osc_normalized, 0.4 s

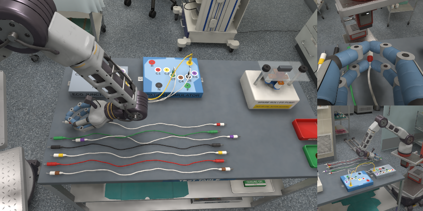R 609 -114 56, -83 33 -44, 38 92 -3, 0, tips 18 -6 146, 18 5 146, -18 8 147, -18 -9 147. Base. Camera 705 -570 767, 25 49 -84, 93 -35 8

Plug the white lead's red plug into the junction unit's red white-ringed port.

[0.037, 0.091, 0.241, -0.430, -0.125, 0.000, 1.00, 0.000, 0.000, 0.000, 0.000, 0.000, 0.000, 0.000, 0.000, 0.000, 0.000, 0.000, 0.000, 0.000, 0.000, 0.000]
